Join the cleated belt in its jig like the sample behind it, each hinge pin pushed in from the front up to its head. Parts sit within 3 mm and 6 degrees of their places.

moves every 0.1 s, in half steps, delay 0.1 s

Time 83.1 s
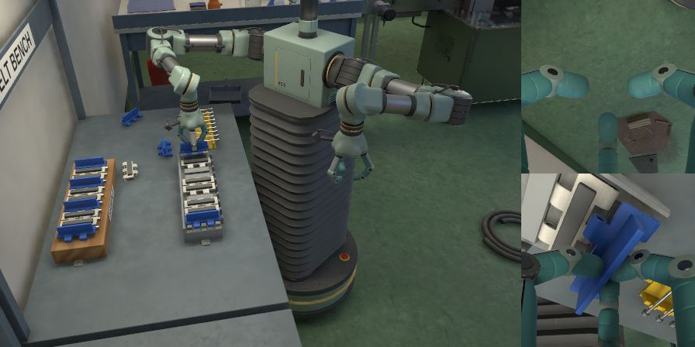C535 R441715591501600500482500598003t500487632i506505632m494505632e410643653 L558690507500600500482501598036t500526632i523487632m478487632e625643523

R500516503509498504500
R500520503
R500522503
R500522503
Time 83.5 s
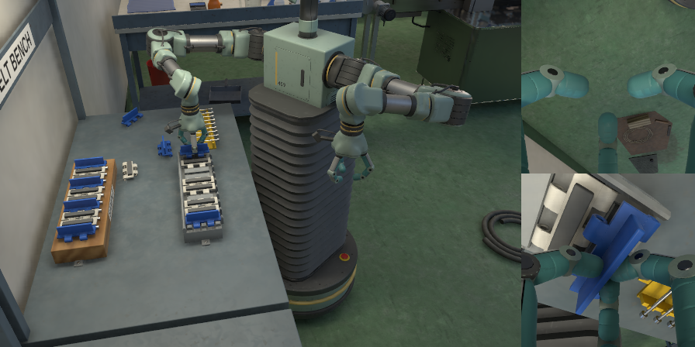C535 R441717591499600504482495598003t500487632i506505632m494505632e411644650 L558690507500600500482500598036t500526632i523487632m478487632e625643523

R500518503500500500500
R499516502
R499510502
hold
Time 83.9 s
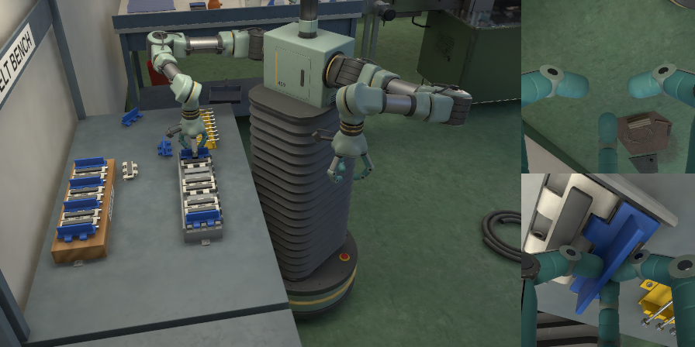C535 R441721591499600505481495598003t500487632i506505632m494505632e411646649 L558690507500600499482501598036t500526632i523487632m478487632e625643523

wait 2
Rt500504498i495496497m505497497
Rt500501499i498499499m502499499
Rt500499500i501500500m499500500
Rt500498500i502501500m498501500
Rt500497500i503502500m497502500
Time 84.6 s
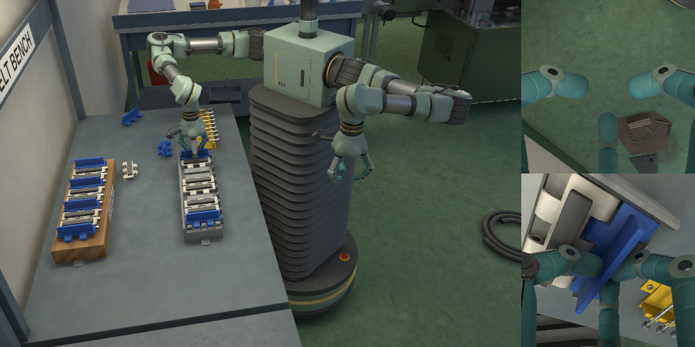C535 R441722591499600505481495598006t500485633i507506632m492505633e411646649 L558690507500600499482501598036t500526632i523487632m478487632e625643523

Rt500496500i504502500m496502500
Rt500489500i512506500m488506500
Rt500493500m490505500
Rt500497500m492504500
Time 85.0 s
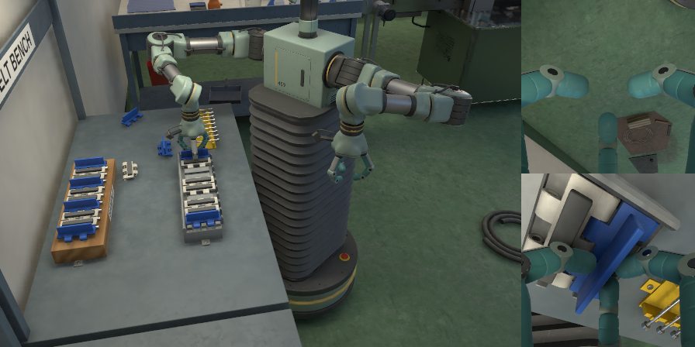C535 R441722591499600505481495598021t500478633i514509632m486509633e411646649 L558690507500600500482501598036t500526632i523487632m478487632e625643523

hold
hold
Ri501500500
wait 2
R500494503
R500486503
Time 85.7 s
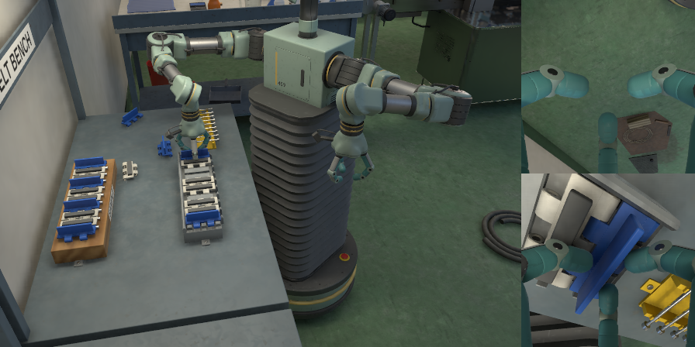C535 R441722591499600505481495598030t500477633i520512632m480512633e411646649 L558690507500600499482501598036t500526632i523487632m478487632e625643523

R500476503
R499460504
R495450511500504500500
R475452534499520502500
